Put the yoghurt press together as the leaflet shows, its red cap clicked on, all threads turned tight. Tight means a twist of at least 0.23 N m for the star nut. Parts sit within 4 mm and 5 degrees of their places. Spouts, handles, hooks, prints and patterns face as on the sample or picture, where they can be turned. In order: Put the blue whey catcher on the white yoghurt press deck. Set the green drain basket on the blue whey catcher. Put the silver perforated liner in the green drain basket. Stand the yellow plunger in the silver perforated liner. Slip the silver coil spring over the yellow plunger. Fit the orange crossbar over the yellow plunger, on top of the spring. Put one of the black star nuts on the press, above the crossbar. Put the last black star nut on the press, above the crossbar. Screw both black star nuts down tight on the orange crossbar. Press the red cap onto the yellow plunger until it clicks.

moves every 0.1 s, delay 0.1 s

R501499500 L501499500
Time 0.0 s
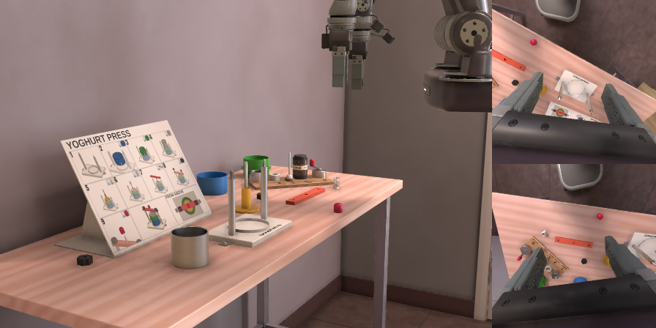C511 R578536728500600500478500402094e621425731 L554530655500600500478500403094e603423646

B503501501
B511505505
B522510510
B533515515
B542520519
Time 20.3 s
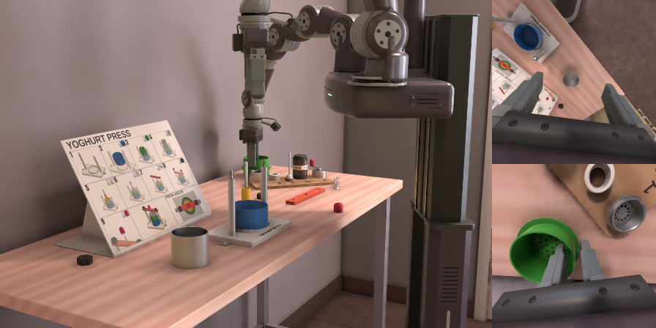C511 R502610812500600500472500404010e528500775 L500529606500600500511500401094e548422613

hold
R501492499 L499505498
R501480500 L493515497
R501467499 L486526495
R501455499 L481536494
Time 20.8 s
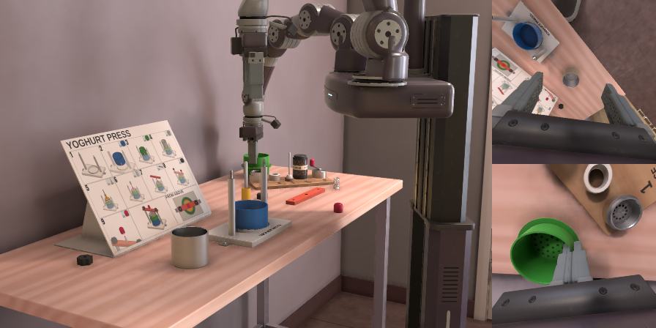C511 R502604812500600500472500404004e528492775 L498534605500600500511500401094e540425611

R501448499 L478542494
R501445498 L476545494
R501452487500498499500 L476545494
R502463469500496500500 L476546494
R502476454499494500500 L476545494
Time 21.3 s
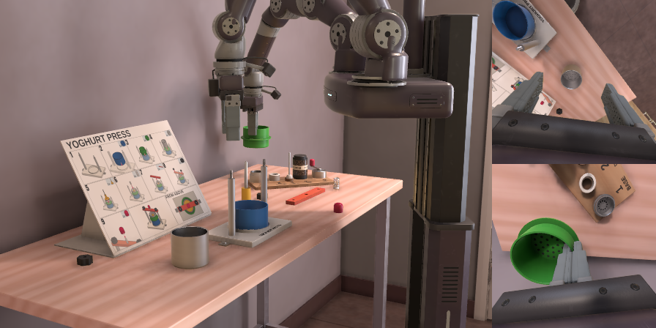C511 R502579808500600501474501404004e530468768 L485558603501600500511500401094e516442607

R502486447499493499500 L476545494
R502491444499492499500 L476545494
R502492443499491500500 L476546494
R502492444499490500500 L478542495
R503492445499489500500 L481535496
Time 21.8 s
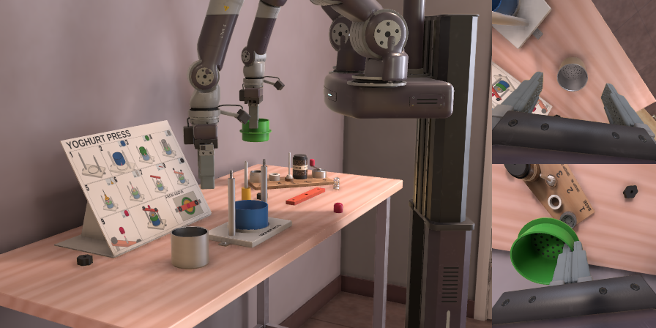C511 R503572779500600501488501401004e528454753 L471584600501600500511500401094e500465604

R503492445499489500500 L486526496
R503493444499489500500 L491519497
R503493443499489500500 L494512498
R502493444499489500500
R502493445499488500500
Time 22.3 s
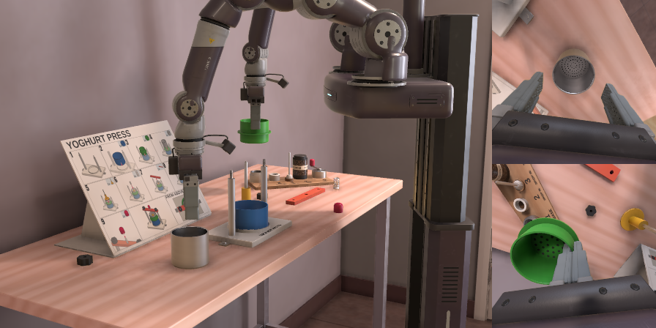C511 R504569749500600501509501400004e525446735 L465595599501600500511500401094e496475603

R503493445499487500500
R502492445499488500500
R502492444499488499500
R503493444498488500500
R503493445498488500500
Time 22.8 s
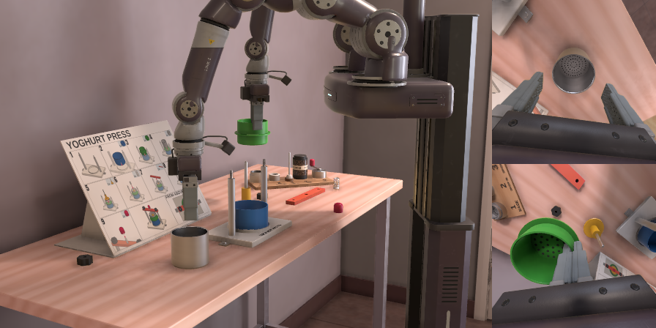C511 R504566722500600502529502404004e525442718 L465595598500600500511500401094e496475604

R502493445499488500500
R502493445499488500500
R502493445499489500500
R502493444499489500500
R502494445498490499500
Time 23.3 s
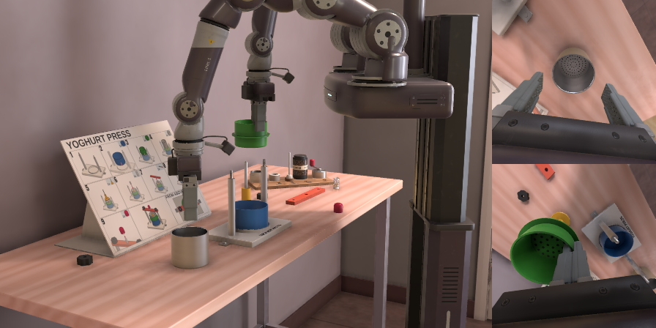C511 R505562689499600501550502414004e529440695 L465595598500600500511500401094e496475604

R502495445498490499500 L501499501
R502497444499490500500
R502499445499491500500
R502505447499492500500
R502514449499493500500
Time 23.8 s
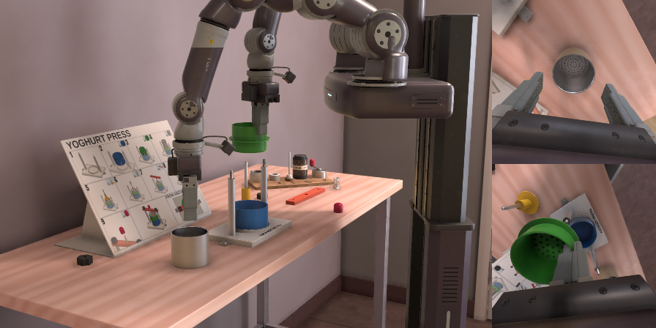C511 R506560659500600501565501424004e532444678 L465595598500600500511500401094e496475604

R502527461499495500500
R502541481
R502546495
R501542501
R501533501
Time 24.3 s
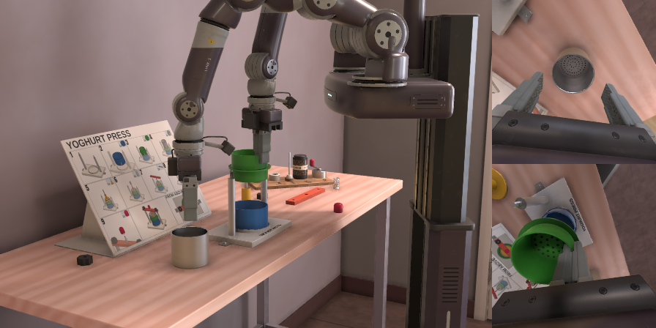C511 R506579646500600501569500428004e526461665 L465595598500600500511500401094e496475604

R502523501
R502513501
R501505501
hold
hold
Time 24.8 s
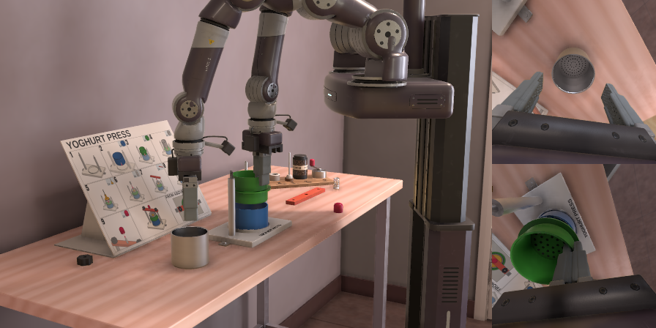C511 R506589645500600500569500428004e524467664 L465595598500600500511500401094e496475604

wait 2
R501499502
L501498502
R502499502
hold
L501499501
hold
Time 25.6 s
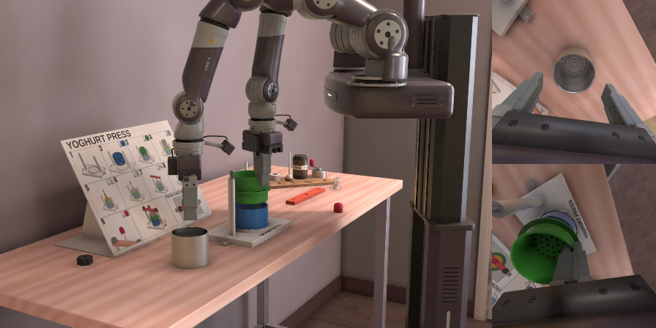C511 R506589646500600500569500428004e524467664 L465595599500600500511500401094e496474604

R499502501 L501504501
R498507501 L500512501
R498509502499500500500 L500518501
R499508501 L500521500
R501510501 L500520500
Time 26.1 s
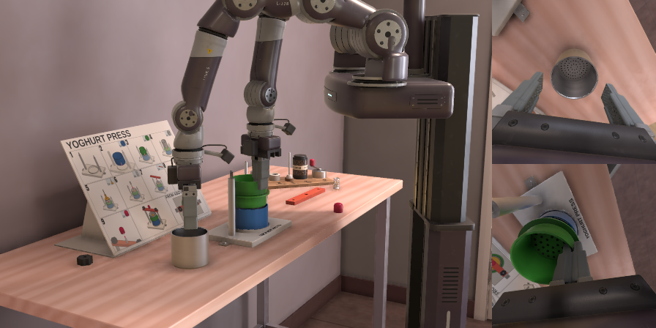C511 R505592646500600500569500428004e522469664 L465601599500600500511500401094e495479604

R502513501 L501514501
R502514501 L502508501
R501512501
R501508501
R501503501
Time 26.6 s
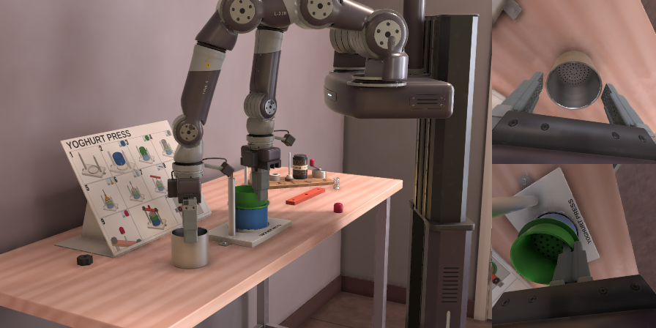C511 R505599646500600500569500428004e521476662 L465607598500600500511500401094e493486603

L501499501
hold
hold
R501500501500500501518 L501499501500500500460
L501499501500500500460
L501499501500500500490
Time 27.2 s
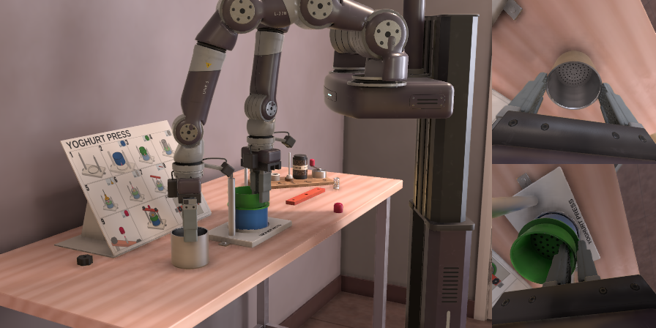C511 R505599646499600500569501428022e521477662 L465607599500600500511500401083e493486603

L501499501500500500490
R501493501 L501492502500500500490
R501482501 L502481503
R497473506 L505469507
R491469517 L509459515
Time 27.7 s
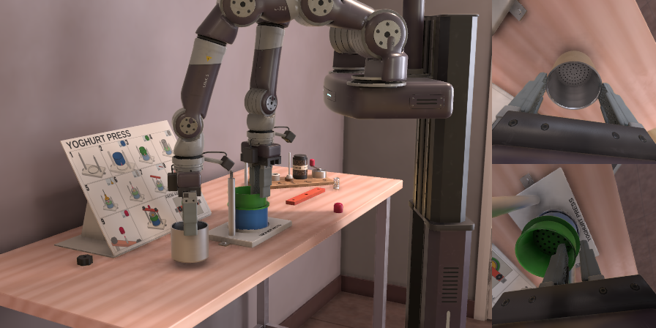C511 R504593647499600500569500428022e522470664 L465600600500600500511500401083e495478604

R485474530500501500512 L512454520
R481483542500503499500 L513451523
R481490548500503499500 L513451523
R484492550501503500500 L513451522
R488493552501504500500 L514451522
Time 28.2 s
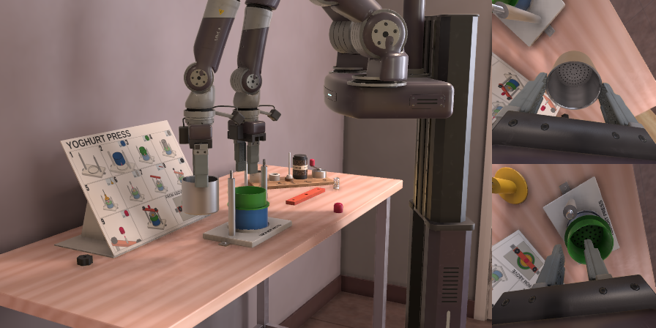C511 R495584668500600499566499425034e515461681 L471575611500600500511500401083e505455613

R493492553501504500500 L515451523
R499492553501504501500 L517460529
R503493552501503501500 L522475537
R505493548501503500500 L526487544
R507494541 L527495547
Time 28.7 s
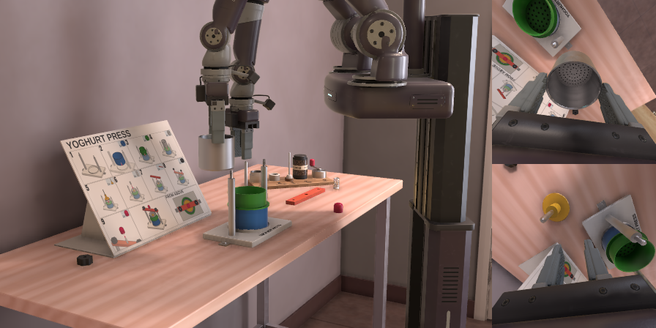C511 R494580696500600499561500421034e513456700 L482557628500600500511500401083e518440623

R508496532501502500500 L528499547
R507497522 L528501546
R505498513 L527509543
R503499505 L523520537
L516529525
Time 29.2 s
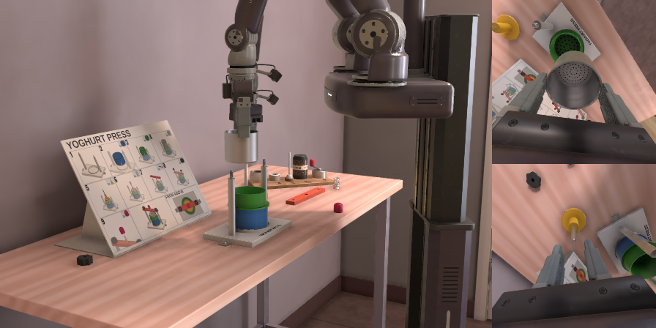C511 R496578707500600500560500420034e514454708 L496562652500600499511499401083e523441639

L507534511
L502531503
L501523500
L502513499
hold
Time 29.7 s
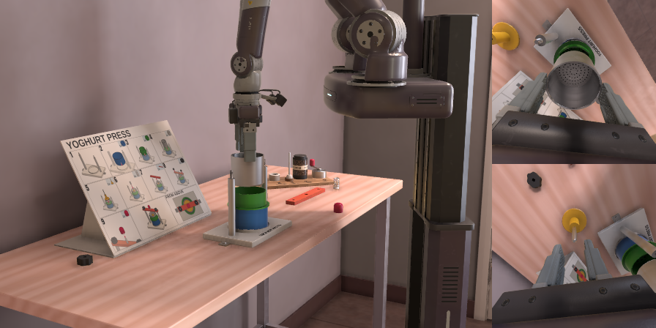C511 R496579707500600500560500420034e514454708 L497576655501600500511500401083e516451645

L502500500
hold
L500499499
hold
hold
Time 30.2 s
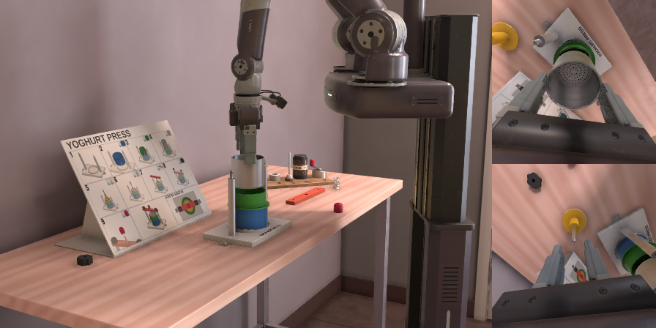C511 R496579707500600500560500420034e514454708 L497576655500600500511500401083e516452645

R501499498
hold
hold
hold
L502504500
L502508499
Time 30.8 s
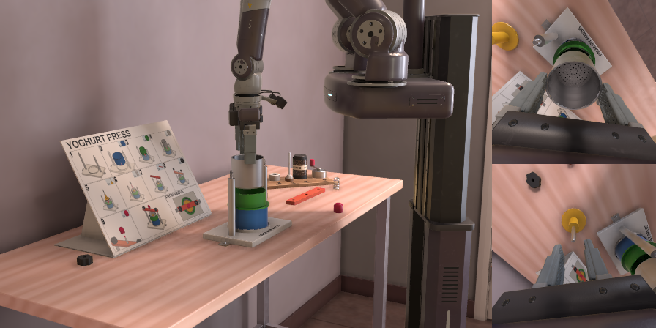C511 R496579706500600500560500420034e514454708 L497576655500600500511500401083e516452645

L501508499500500501500
L502507499
hold
hold
hold
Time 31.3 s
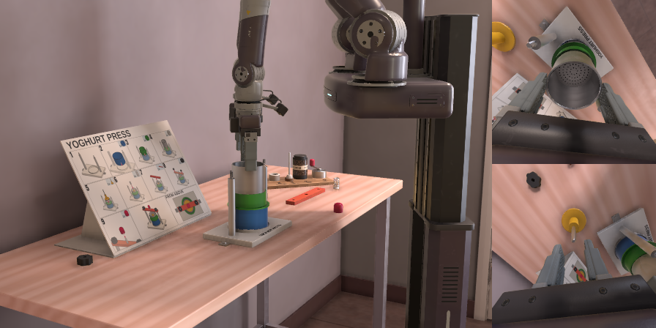C511 R496579706500600500560500420034e514454708 L498581655500600500511500401083e514455646

hold
hold
hold
L500499498
hold
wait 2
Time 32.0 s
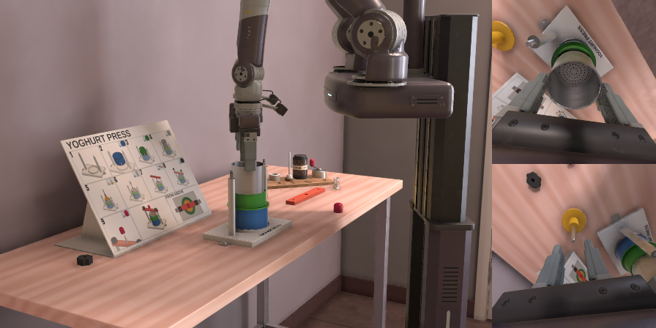C511 R496579706500600500560500420034e514454708 L497581654500600500511500401083e514455646

R501508500 L502510500
R501518501 L502521499e487519506
R501526500 L501526499
R501531500 L501526500
R501530500500500500500 L502521500
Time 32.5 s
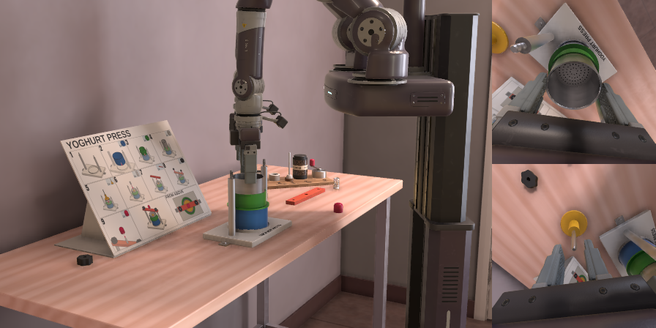C511 R496590707500600500560500420034e508464708 L498592655500600500511500401083e509465649

R502525499e496526500 L502514499e496509502
R502518499e501520500 L502506499e494507502
R502512499e500513500 Le497501501
Re498506500
R501501500
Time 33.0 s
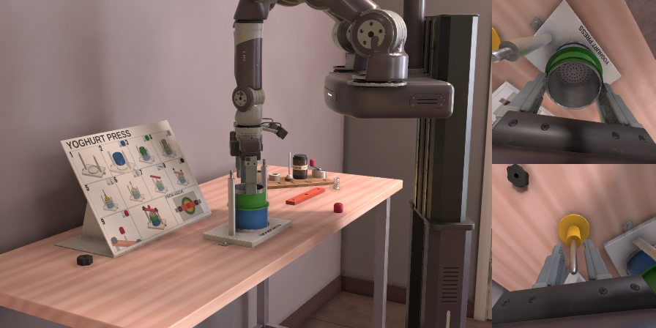C511 R496599707500600500560500420034e506474707 L498595655500600500511500401083e507468650

hold
hold
R501500499500500500466 L501500499500500500511
Le494501502
hold
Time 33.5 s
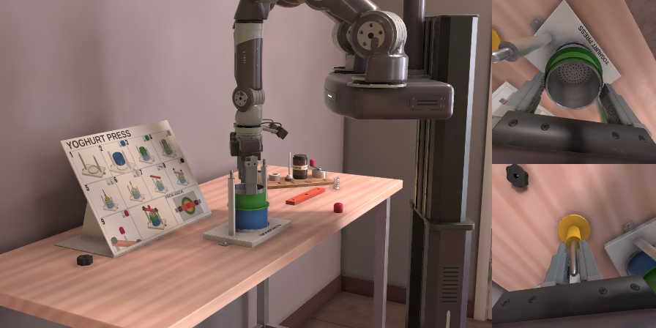C511 R496599707500600500560500420009e506474708 L498596654500600500511500401094e506469650

hold
R501497499 L501497500
R501487499 L501487499
R499476497e513481499 L501476497500501500500
R495467486e515474491 L500463491500503500500e512468486
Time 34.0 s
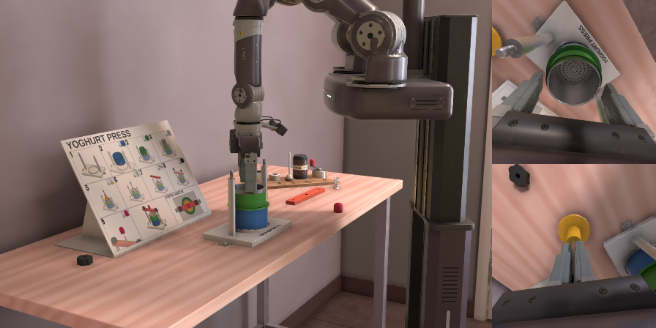C511 R496596706500600500560500420009e507472707 L498592654500600500511500401094e507466650

R491462475 L499456483500505500460e516462477
R490460469 L497461471500509500500
R489459466 L494468462500514500500
R491460465 L492476458500516500500
R494461464 L492481457499518499500
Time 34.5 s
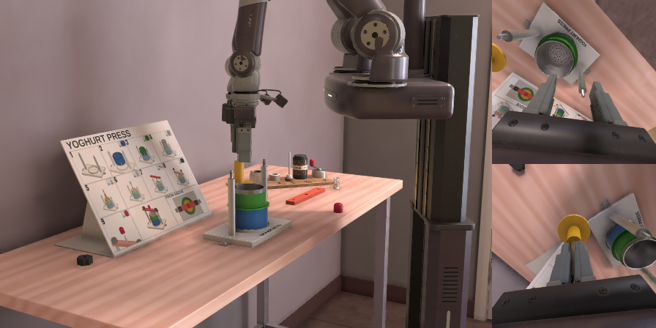C511 R491573690500600501560500420009e518453697 L495571638499600501491501400054e514446632

R498469460 L493484459499519500500
R502479455 L494484460499519500500
R507490451 L494483458499519500500
R512497451 L493483457499518500500
R514501457 L493484460499516500500
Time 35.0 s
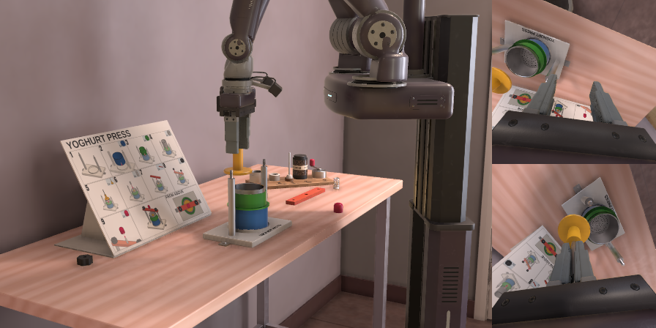C511 R493564666500600501560501420009e525448685 L490562616500600501457501410054e517440616

R515502466 L494486466498513500500
R513502476 L496489475498509500500
R510502485 L498492483499505500500
R506501494 L499495492
L500498498
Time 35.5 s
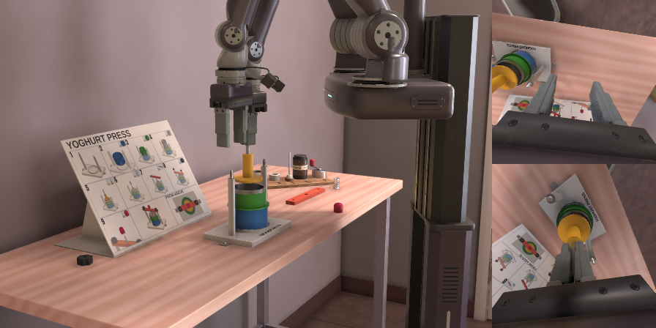C511 R498565654500600500560500420009e528450677 L488557603500600501444500417054e520438608

R501499501
hold
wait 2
L502499502
R502499502
hold
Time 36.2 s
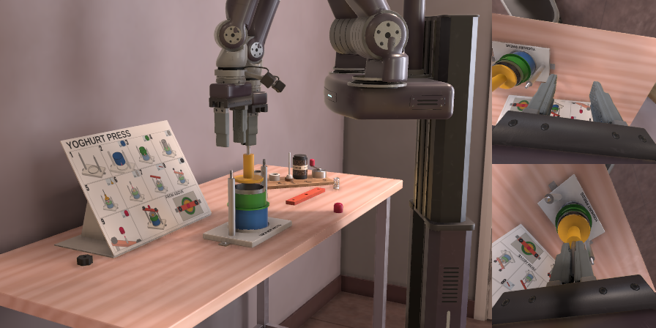C511 R498565654500600500560500420009e528450677 L488557603500600500444500417054e520438608

hold
hold
R500505501
R500511501
R500512500
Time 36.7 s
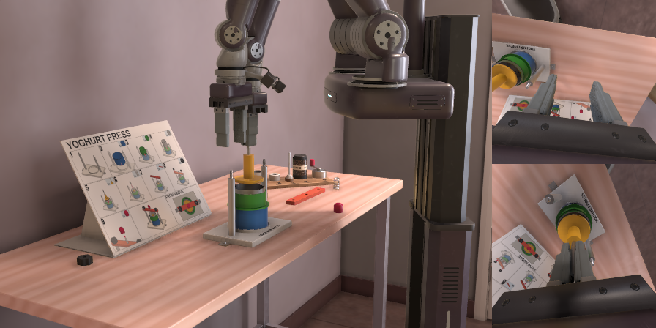C511 R498567654500600500560500420009e527452677 L488557603500600500444500417054e520438608

R501511500
R502517501
R501524502499501501500
R501527502
R501527502
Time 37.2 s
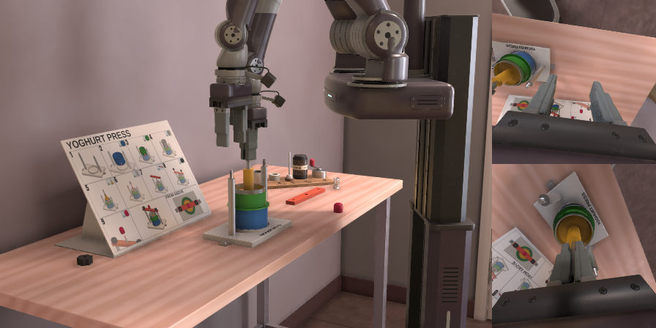C511 R498578654500600500559500419009e522460674 L488557603500600500444500417054e520438608

R501521501
R502514501
R502506501
hold
hold
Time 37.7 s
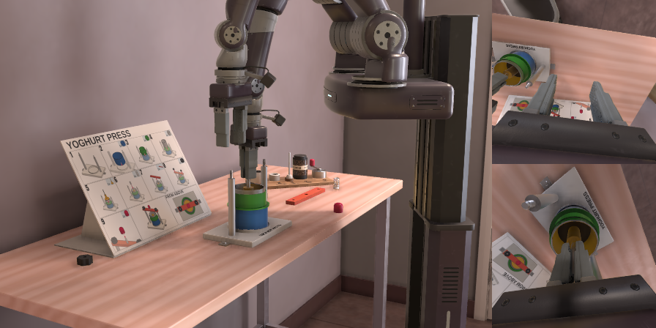C511 R498586654500600499559500419009e520466672 L488557603500600500444500417054e520438608

hold
R501499501500500500519
hold
hold
hold
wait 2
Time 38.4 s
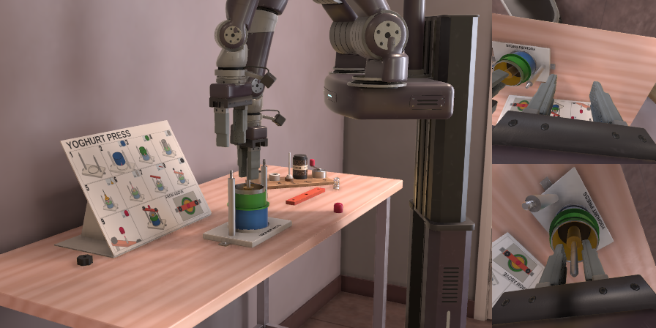C511 R498586654500600500559500419028e520466672 L488557603500600500444500417054e520438608

R501493501
R500481501
R500468502
R501457503
R501459515500501500500
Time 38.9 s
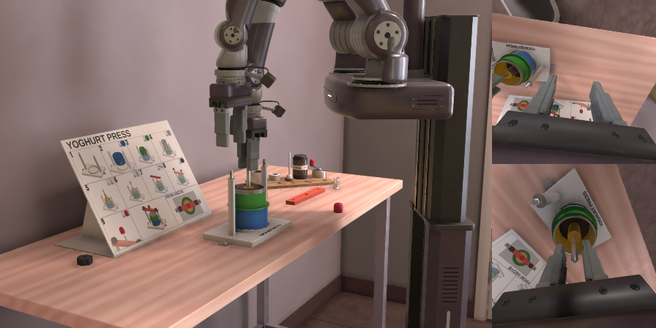C511 R498576654499600499559500419028e525456676 L488557603500600500444500417054e520438608

R500472534501503500500
R500488548501506499514 L501499502
R501502554500507499500
R503510555500508500500
R507512556501509500500
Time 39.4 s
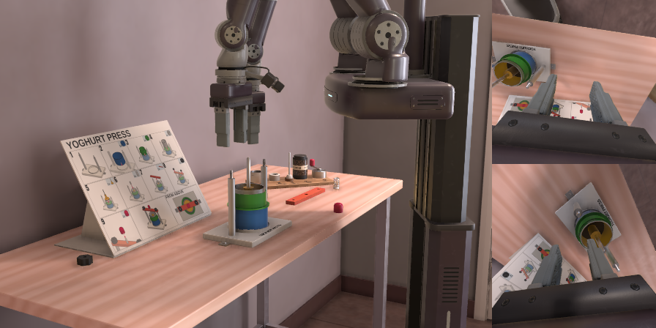C511 R497567672500600499553499415042e525448688 L488557604500600500444500417054e520438609

R510512554501509500500
R512512554501510500500
R514512553501511500500
R517512553501511500500
R520512552501511500500
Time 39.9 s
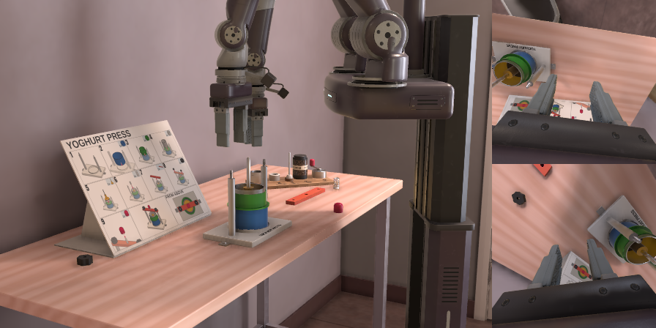C511 R503574705500600499535499406042e521451709 L488557604500600500444500417054e520438609

R524512550501512500500e505509537 Le500500500
R527512549501513500500e512510537 Le500499500
R530512547501513500500e511510539
R533512545501512500500e510510541
R536513543501512500500e518511539 Le500501500
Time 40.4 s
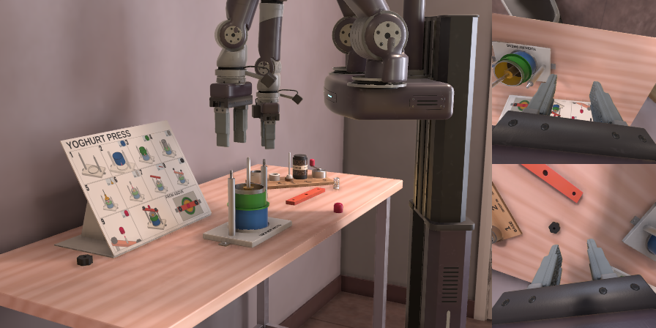C511 R516581731500600500512500401042e527456730 L488557604500600500444500417054e520438609

R537513539500512500500e528513535 Le498500500
R539512538500512500500e535513531 Le497499500
R541511535500511500500e539512527 Le498499500
R543510534500510500500e543512522 Le499500499
R544510533501510500500e544512519
